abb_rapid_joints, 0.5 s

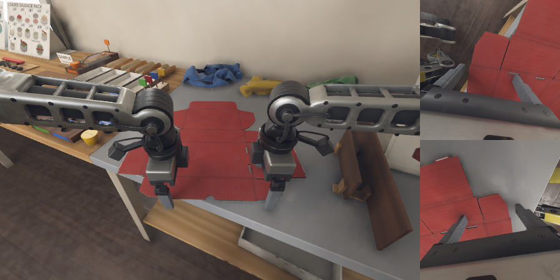R joints 92 37 -98 110 -90 83 -17, 400 -117 15, -1 0 -100, -100 -1 1, 107. L joints 97 34 -106 114 -95 76 -9, 397 103 9, 10 0 -100, 100 1 10, 107. Torso joints 300. Base. Head 2 41. Camera 123 3 382, 76 3 -65, 4 -100 0
T_ROB_R: MoveAbsJ [92.2,36.5,-98.5,109.8,-90.4,83.1,-17.2], vmax, fine, tool0;
T_ROB_R: g_MoveTo 106.8;
T_ROB_L: MoveAbsJ [97.2,34.4,-105.6,114.1,-94.6,76.0,-9.1], vmax, fine, tool0;
T_ROB_L: g_MoveTo 106.7;
Set_torso [299.9];
Set_base [0.0,0.0,0.0];
Set_head [2.1,40.9];

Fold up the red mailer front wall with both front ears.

T_ROB_R: MoveAbsJ [91.9,36.3,-98.6,109.0,-89.8,83.1,-17.9], vmax, fine, tool0;
T_ROB_R: g_MoveTo 107.0;
T_ROB_L: MoveAbsJ [96.3,34.0,-105.6,111.2,-93.1,75.8,-12.3], vmax, fine, tool0;
T_ROB_L: g_MoveTo 100.1;
Set_torso [298.8];
Set_base [0.1,0.0,0.0];
